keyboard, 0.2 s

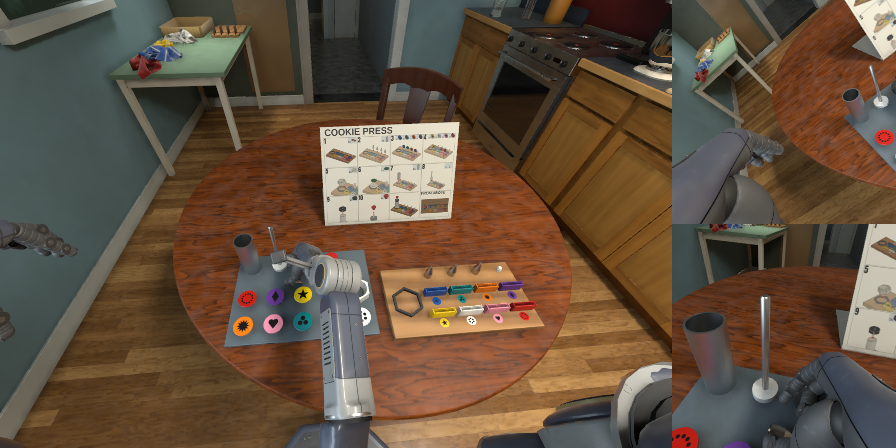R -116 576 374, -52 85 3, 2 -2 100, 20, tips 15 23 125, 15 71 125, 6 43 74, -10 40 66, -21 39 60. L -390 309 180, 0 100 0, 8 0 -100, 96, tips 15 12 123, 21 -106 124, 4 -106 125, -13 -107 122, -28 -104 102. Base. Camera 1391, 0 73 68, 100 0 0

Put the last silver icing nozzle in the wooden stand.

R> d1 f21 x1
